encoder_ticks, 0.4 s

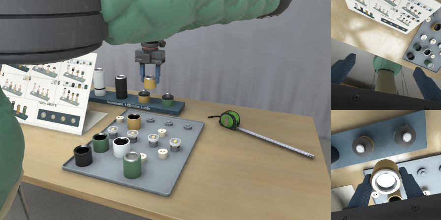R joints 89 34 -105 84 91 -74 59, 889 -170 144, -1 0 -100, -17 -99 0, 51. L joints 108 50 -88 122 -73 97 -107, 618 173 482, 0 0 -100, 0 -100 0, 110. Torso joints 812. Camera -150 -400 511, 89 14 -43, 16 -99 1
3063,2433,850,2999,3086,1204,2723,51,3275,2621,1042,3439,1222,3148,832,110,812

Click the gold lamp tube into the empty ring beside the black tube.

3039,2346,857,2866,3097,1213,2679,40,3276,2620,1042,3441,1222,3148,834,110,813
